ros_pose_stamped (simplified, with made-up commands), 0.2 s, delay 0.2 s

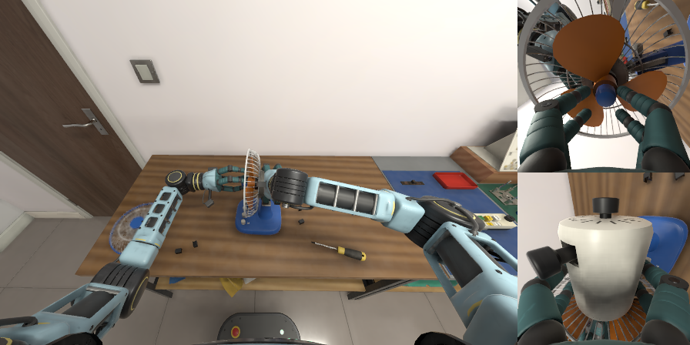R 500 -34 233, 65 13 -75, -76 3 -65, 81, tips 19 -47 131, 19 50 131, -19 50 132, -19 -48 132. L 519 52 235, 6 -100 3, 31 -1 -95, 34, tips 19 25 131, 19 -25 131, -19 -26 131, -19 25 131. Base. Head 0 47. Camera 134 1 681, 68 0 -73, 0 -100 0
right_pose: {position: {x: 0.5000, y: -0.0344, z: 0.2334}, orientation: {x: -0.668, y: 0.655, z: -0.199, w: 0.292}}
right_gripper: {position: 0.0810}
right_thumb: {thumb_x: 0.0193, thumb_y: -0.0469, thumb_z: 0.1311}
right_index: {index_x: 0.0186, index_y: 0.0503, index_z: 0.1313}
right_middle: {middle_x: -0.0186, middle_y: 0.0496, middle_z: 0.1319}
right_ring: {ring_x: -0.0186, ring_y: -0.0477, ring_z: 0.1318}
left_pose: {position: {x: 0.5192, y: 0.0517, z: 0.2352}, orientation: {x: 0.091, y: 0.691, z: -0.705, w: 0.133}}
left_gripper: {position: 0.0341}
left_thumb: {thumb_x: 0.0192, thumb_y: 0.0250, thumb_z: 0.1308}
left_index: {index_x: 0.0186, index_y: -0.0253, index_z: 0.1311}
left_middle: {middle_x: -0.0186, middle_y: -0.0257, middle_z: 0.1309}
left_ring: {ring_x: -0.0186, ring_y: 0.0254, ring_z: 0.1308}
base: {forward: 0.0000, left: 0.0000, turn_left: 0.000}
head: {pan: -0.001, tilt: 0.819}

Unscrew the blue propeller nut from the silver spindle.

right_pose: {position: {x: 0.4978, y: -0.0346, z: 0.2329}, orientation: {x: -0.674, y: 0.648, z: -0.202, w: 0.292}}
right_gripper: {position: 0.0663}
right_thumb: {thumb_x: 0.0184, thumb_y: -0.0038, thumb_z: 0.1221}
right_index: {index_x: 0.0176, index_y: -0.0157, index_z: 0.1073}
right_middle: {middle_x: -0.0196, middle_y: -0.0138, middle_z: 0.1107}
right_ring: {ring_x: -0.0196, ring_y: 0.0163, ring_z: 0.1068}
left_pose: {position: {x: 0.5072, y: 0.0513, z: 0.2475}, orientation: {x: 0.433, y: 0.520, z: -0.569, w: 0.467}}
left_gripper: {position: 0.0348}
left_thumb: {thumb_x: 0.0188, thumb_y: 0.0252, thumb_z: 0.1311}
left_index: {index_x: 0.0186, index_y: -0.0260, index_z: 0.1311}
left_middle: {middle_x: -0.0186, middle_y: -0.0258, middle_z: 0.1309}
left_ring: {ring_x: -0.0186, ring_y: 0.0257, ring_z: 0.1305}
base: {forward: 0.0000, left: -0.0001, turn_left: 0.000}
